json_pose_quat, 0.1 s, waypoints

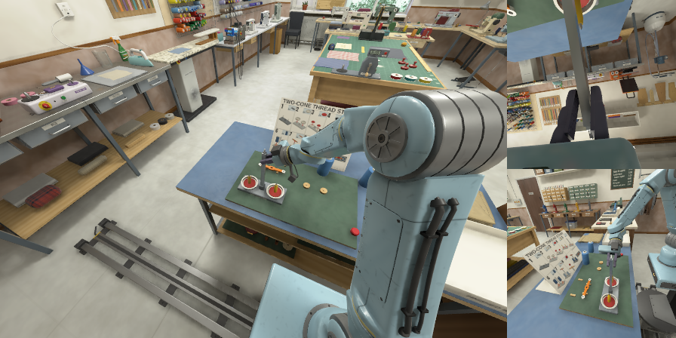R 450 358 217, 0 82 -57, -100 0 -1, 17. Base. Head 23 48. Camera 13 216 675, 62 26 -74, 39 -92 0
{"arm": {"position": [0.450, 0.358, 0.217], "rotation": [0.330, -0.630, 0.624, 0.325], "gripper": 0.017}, "base": [0.000, 0.000, 0.000], "head": [0.404, 0.833]}

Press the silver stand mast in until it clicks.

{"arm": {"position": [0.451, 0.356, 0.261], "rotation": [0.326, -0.633, 0.622, 0.328]}, "head": [0.399, 0.833]}
